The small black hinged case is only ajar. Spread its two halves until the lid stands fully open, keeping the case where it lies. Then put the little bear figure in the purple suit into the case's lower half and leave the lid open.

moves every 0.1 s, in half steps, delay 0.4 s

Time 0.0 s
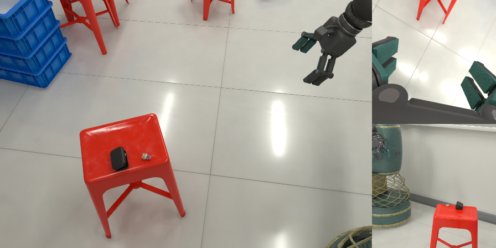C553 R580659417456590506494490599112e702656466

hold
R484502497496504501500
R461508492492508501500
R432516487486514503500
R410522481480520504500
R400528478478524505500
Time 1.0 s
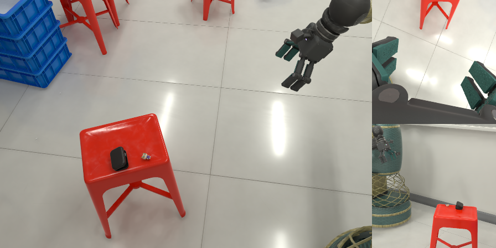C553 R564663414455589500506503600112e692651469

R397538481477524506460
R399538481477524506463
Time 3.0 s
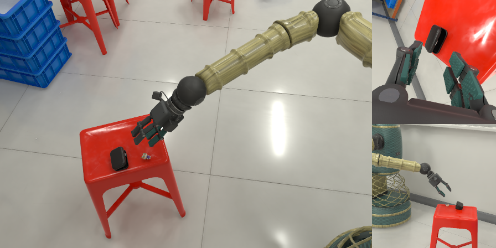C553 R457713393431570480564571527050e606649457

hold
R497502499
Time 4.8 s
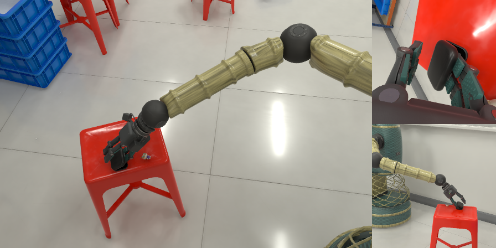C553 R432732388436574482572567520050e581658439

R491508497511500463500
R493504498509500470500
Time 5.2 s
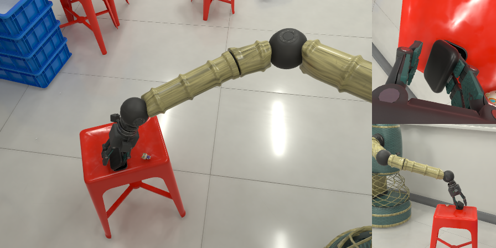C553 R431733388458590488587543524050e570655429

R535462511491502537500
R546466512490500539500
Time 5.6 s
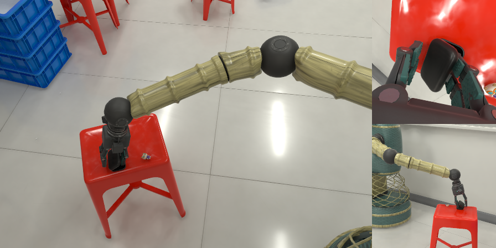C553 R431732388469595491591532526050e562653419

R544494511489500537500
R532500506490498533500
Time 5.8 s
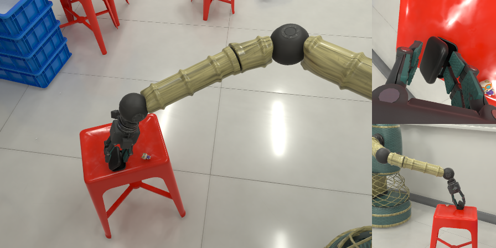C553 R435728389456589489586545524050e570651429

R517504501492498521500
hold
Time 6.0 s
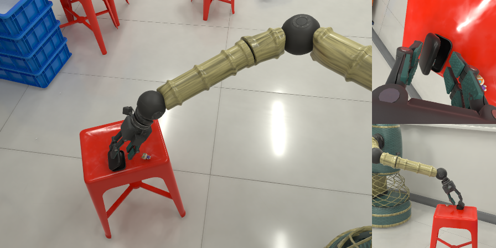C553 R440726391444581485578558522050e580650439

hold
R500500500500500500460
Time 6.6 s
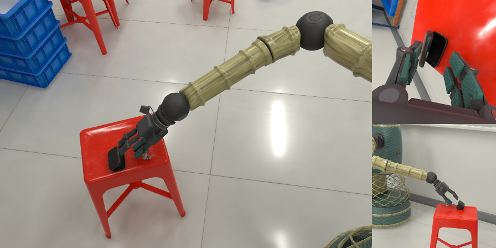C553 R446726392429568480565573518050e594655450

hold
R500500500
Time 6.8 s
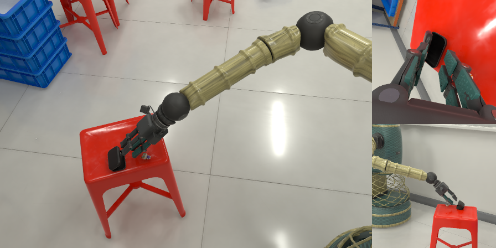C553 R446726392429568480565573518019e594655450

hold
hold
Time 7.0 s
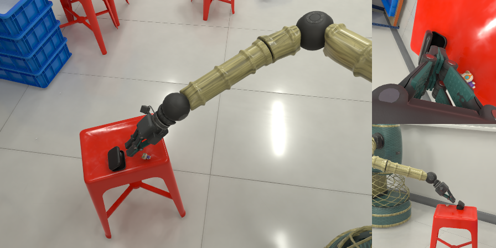C553 R446726392429568480565573518000e594655450

R488514496498506513500e504536501
R478528490494510525500
R477534489495508523500
R477518493498504513500
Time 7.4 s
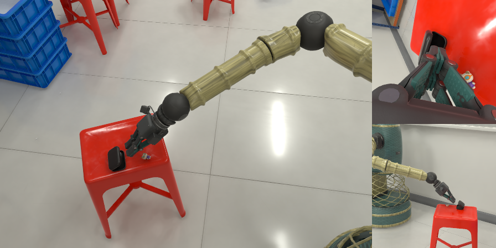C553 R446726392429568480565573518000e594655450

R477514493501502502500
R475516494501500491500
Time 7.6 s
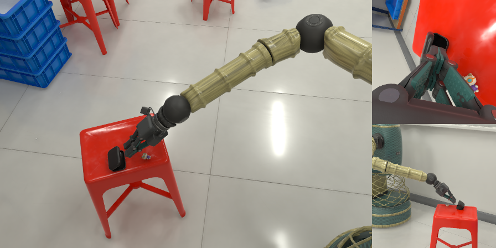C553 R445728391425563481561577516000e594658450

R477514493504500480500
R483508493508500472510
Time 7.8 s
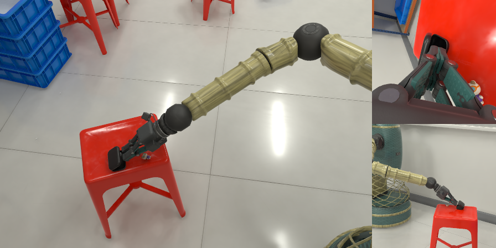C553 R442731390420557482556582513000e595665449

R488500496506500475508
R491494499504500482516
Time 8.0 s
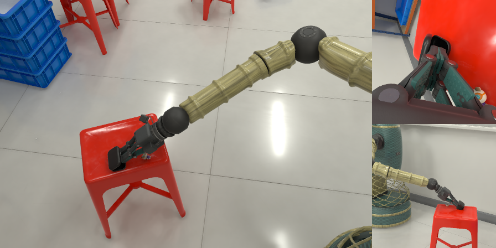C553 R439733390421558482557581513000e593667447

R493496498503500484500
R492492494502500487520
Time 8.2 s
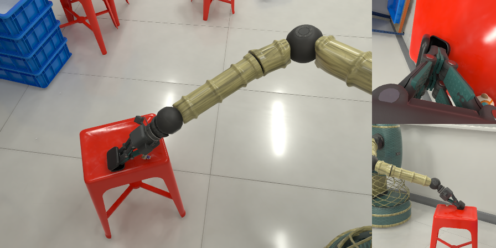C553 R437735389426565483563576514000e588663444

R491494497502500487500
R491496497504500486510
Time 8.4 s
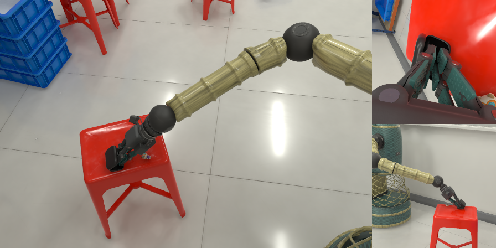C553 R436734389432571485570570516006e583659441

R489496497504500486500
R489496497504500486510
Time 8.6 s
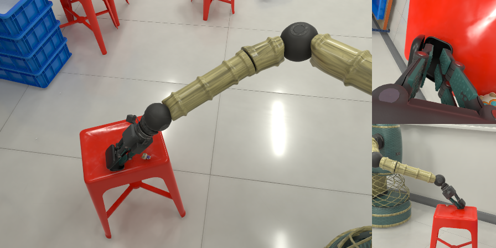C553 R435734389435575485573566516021e581657440

R487496498504500486500
R489498497504500486509
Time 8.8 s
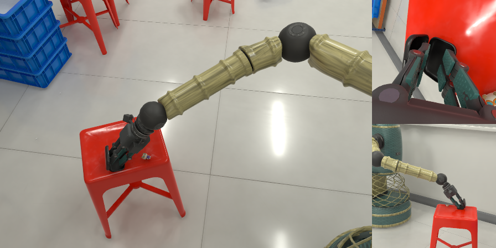C553 R434733388439578486576562517029e579656438

R488498496503500489500
R491502497501500491504
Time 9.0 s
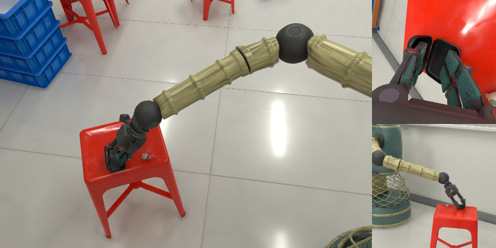C553 R432733388443581487579558518040e576655435

R493500498503500495500
R497502499501500497500
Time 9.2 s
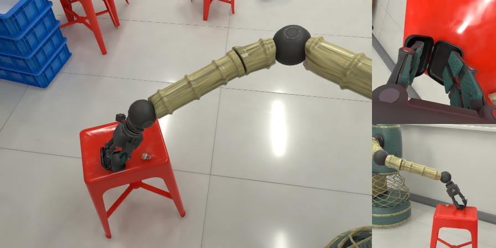C553 R431732388448584488582554519049e573655433

hold
hold
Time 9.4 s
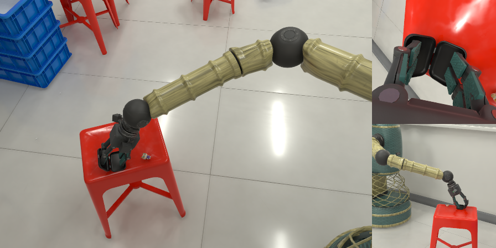C553 R430732388451586489584550519058e571654430

R504494501500500500490
R509486501
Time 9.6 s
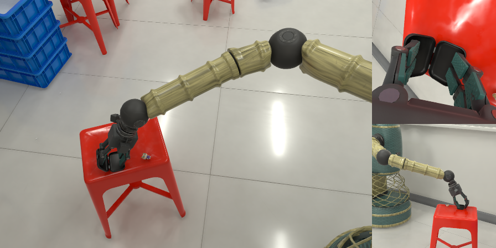C553 R429732387452587490585549520059e569654428

R516472503500500500495
R522460503500500500503
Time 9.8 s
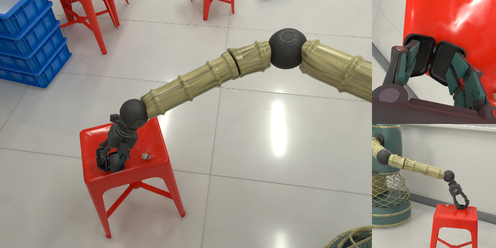C553 R429732387453587489585549519059e569654428

R531460504507494502500
R537466503515484501500
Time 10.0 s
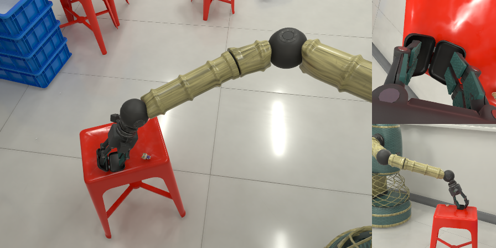C553 R430731388453587489585549520049e569654429

R537476503520478502500
R534484501524476503500
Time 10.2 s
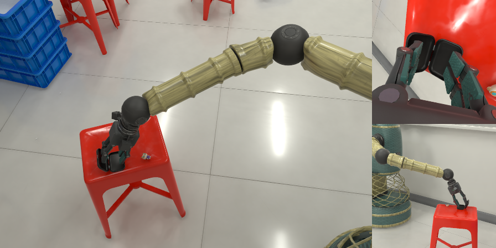C553 R432728388453587489585549520052e571652430

R534490501524476503500
R534490499524474503500
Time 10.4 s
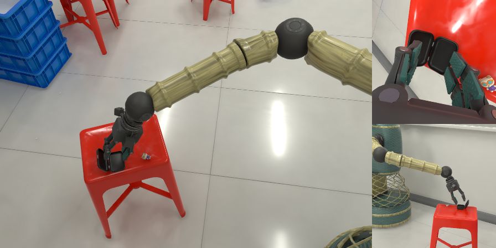C553 R435724389452587491584549524052e573649433

R536490501524474503500
R535490499525476504500
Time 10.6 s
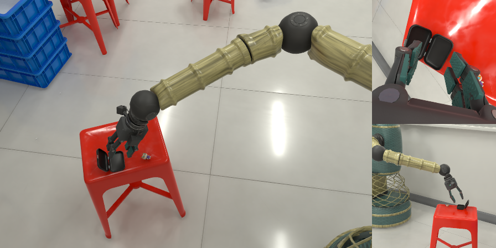C553 R439722389452587494581547535052e576646436

R537492498525476504500
R538494500524474503500
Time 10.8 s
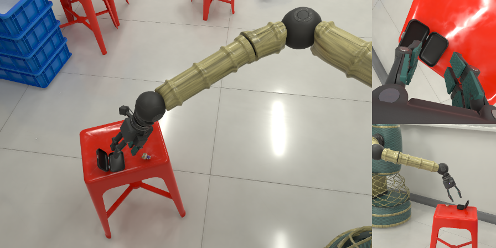C553 R443721389451587498577544546052e578644438

R536496501524474503500
R534496501524476503500
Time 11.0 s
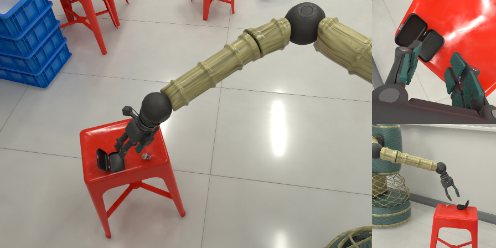C553 R447720389450586501571541558052e581641440

R532498502524476503500
R530498501525476504500
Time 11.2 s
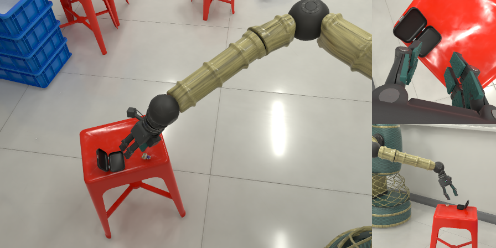C553 R451719389448585504564536568052e583639442

R527502499525474504500
R523500501524474503500
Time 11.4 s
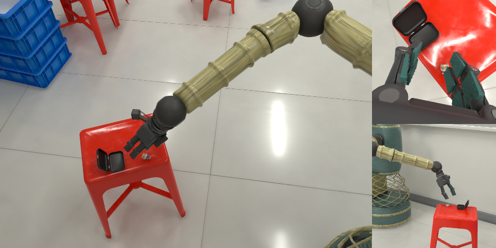C553 R455719389446584507557530576052e586638443

R519502500524476503500
R515506499524478503500
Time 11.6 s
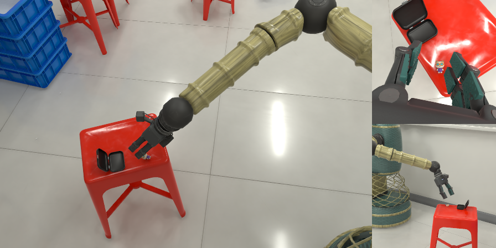C553 R458719390444583510549523584052e588636445

R507512502520480502500
R501512504513486502500
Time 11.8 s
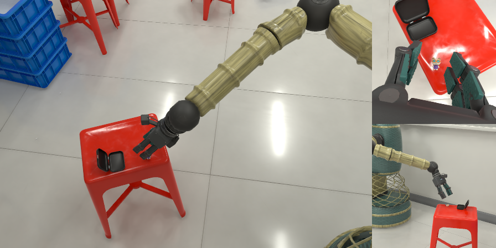C553 R461719390442580512540516590052e590635446

R501508502507494502500
R499502498503498501500
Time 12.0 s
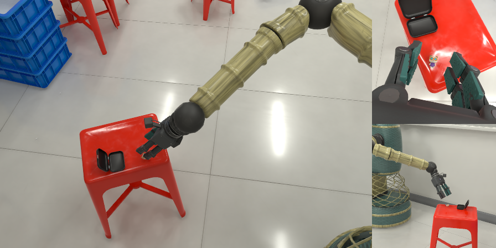C553 R463719390440579514532508594052e591634447

hold
hold
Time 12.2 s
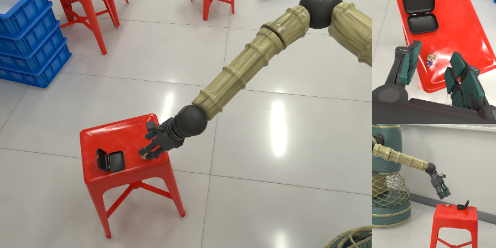C553 R463720390438577515525502597052e591633447

R487516500
R473534502
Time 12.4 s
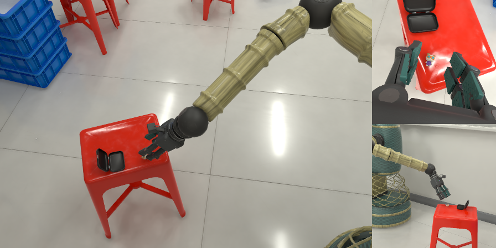C553 R463721390437576516524500597052e591634447

R466546505
R466544507500500500487
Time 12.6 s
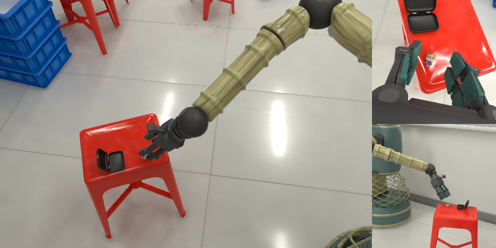C553 R463721390437576515524500597052e591634447

R474532504
R482522504
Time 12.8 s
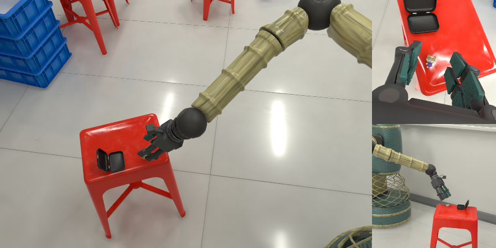C553 R461724390437576515524500597052e590634446

hold
hold
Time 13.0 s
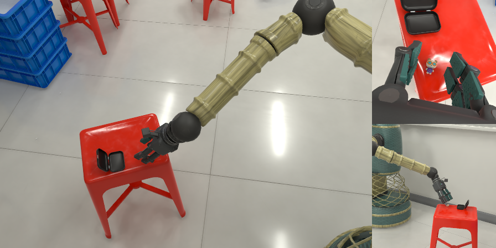C553 R458729391438577515524500597052e587637444

R500498500500500500479
R500500500
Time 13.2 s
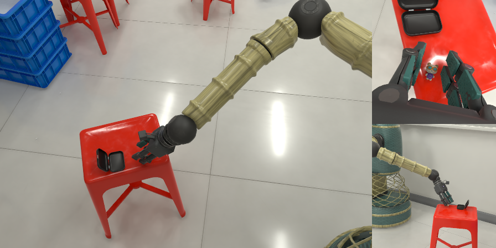C553 R455732392438577515524500597039e584639442

hold
hold
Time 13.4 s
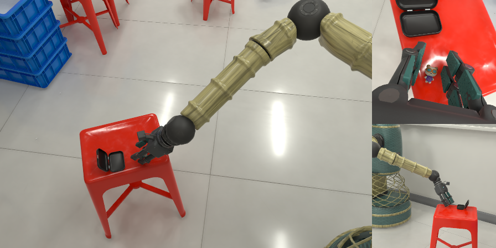C553 R454733392438577515524500597039e584639442

hold
R499500498500500500496
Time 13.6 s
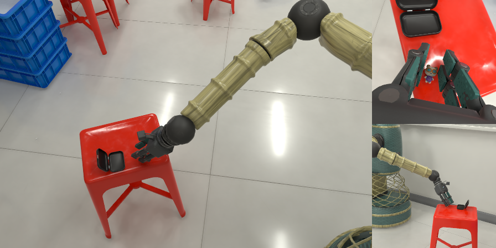C553 R454733392438577515524500597021e584639442

hold
hold
R500500500
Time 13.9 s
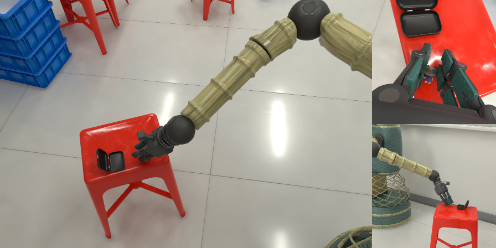C553 R454733392438577515524500597021e584639442

R500496500
R499482498500498500500
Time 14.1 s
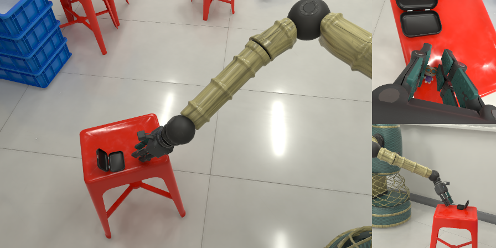C553 R454733392438577515524500597021e584639442

R497464497500494500500
R483452493500484500500
R465452490500472500500
R448462490499466498500
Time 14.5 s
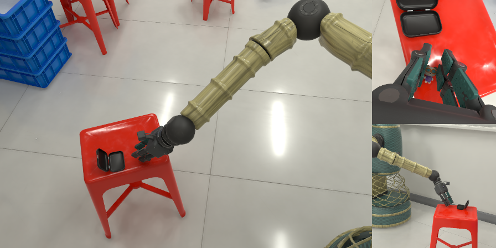C553 R454733392438577515524500597021e584639442

R440472490499464498500e479494482
R440486490498466501500e477504480
